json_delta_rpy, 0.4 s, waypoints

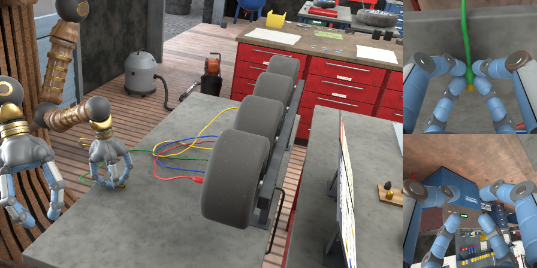R 571 -562 252, 53 -33 -78, 85 16 51, 47, tips 0 -33 179, 33 0 179, 0 33 179, -33 0 179. L 486 -116 22, 22 -1 -97, -66 73 -16, 17, tips 0 18 173, 19 -2 173, 3 -18 174, -17 4 174. Base. Camera 1064 -1056 829, -25 84 -47, 94 34 10

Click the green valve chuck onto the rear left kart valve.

{"right": {"position": {"x": -0.2, "y": -0.1, "z": 0.3}, "thumb": {"thumb_x": 0.0, "thumb_y": 0.1, "thumb_z": 0.0}, "index": {"index_x": 0.1, "index_y": 0.0, "index_z": 0.1}, "middle": {"middle_x": 0.0, "middle_y": -0.4, "middle_z": 0.0}, "ring": {"ring_x": -0.4, "ring_y": -0.3, "ring_z": 0.0}}, "left": {"position": {"x": 5.0, "y": 13.4, "z": 77.7}, "rotation": {"roll": 0.6, "pitch": -4.1, "yaw": -0.1}, "grip": 0.01, "thumb": {"thumb_x": 0.0, "thumb_y": -3.3, "thumb_z": -1.9}, "index": {"index_x": -9.3, "index_y": 6.4, "index_z": -4.7}, "middle": {"middle_x": -6.5, "middle_y": 9.9, "middle_z": -5.0}, "ring": {"ring_x": 8.4, "ring_y": -10.2, "ring_z": -4.9}}, "base": {"forward": -0.1, "left": 0.0, "turn_left": 0.0}}
